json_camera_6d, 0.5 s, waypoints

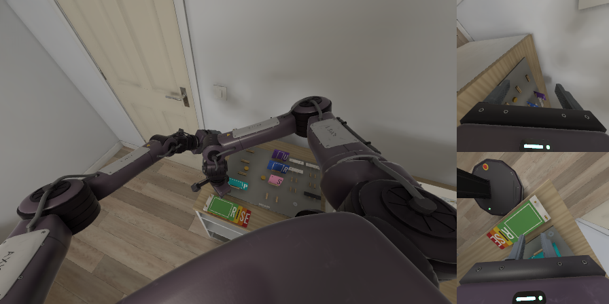R -41 180 674, 0 63 78, -60 -62 50, 32. L -72 -54 768, 62 -10 78, 48 -74 -47, 96. Base. Head -26 52. Camera 753, 0 -62 -79
{"right": {"position": [-0.041, 0.180, 0.674], "rotation": [-0.802, 0.467, -0.374, -0.598, -0.623, 0.504], "gripper": 0.032}, "left": {"position": [-0.072, -0.054, 0.768], "rotation": [-0.619, -0.669, 0.411, 0.482, -0.737, -0.474], "gripper": 0.096}, "base": [0.000, 0.000, 0.000], "head": [-0.450, 0.899]}

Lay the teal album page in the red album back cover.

{"right": {"position": [0.043, 0.129, 0.686], "rotation": [-0.996, -0.074, 0.055, 0.093, -0.781, 0.618], "gripper": 0.032}, "left": {"position": [-0.072, -0.054, 0.767], "rotation": [-0.619, -0.669, 0.410, 0.482, -0.737, -0.474], "gripper": 0.096}, "base": [0.000, 0.000, 0.000], "head": [-0.450, 0.899]}
